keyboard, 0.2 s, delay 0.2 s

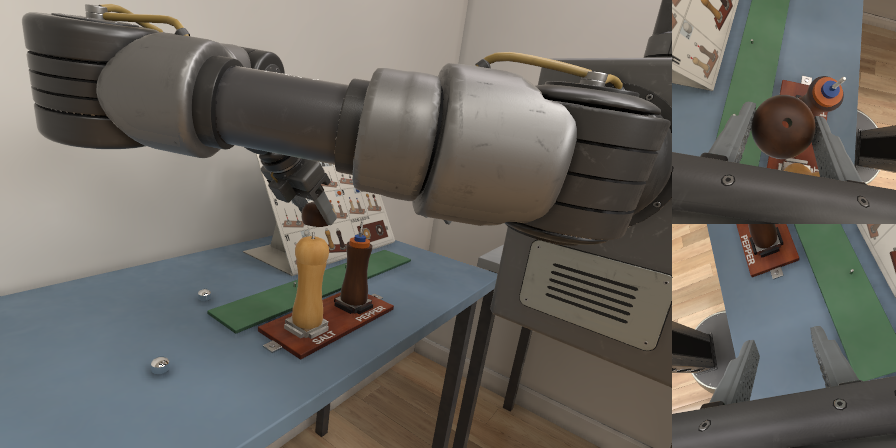R 257 230 929, -49 76 -43, -66 0 75, 52. L -18 197 734, 43 77 47, 73 0 -68, 54. Camera 392, 2 28 96, 100 -9 0

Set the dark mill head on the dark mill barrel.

L> d14 r4 s7 x10
